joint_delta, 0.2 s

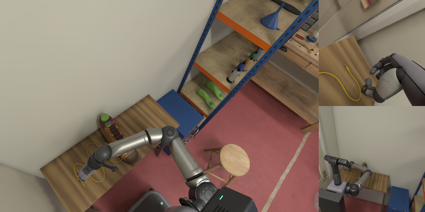R joints 92 20 85 90 99 47 148, 488 134 127, 21 2 -98, -8 100 1, 5, tips 14 27 90, 15 52 92, 6 36 62, -8 34 55. Torso joints 784. Base. Camera 251 88 1043, 27 -46 -84, -68 -71 17

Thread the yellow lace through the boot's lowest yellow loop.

R405348506268576535433499t500500500i500500500m500500500r500500500 B500500500
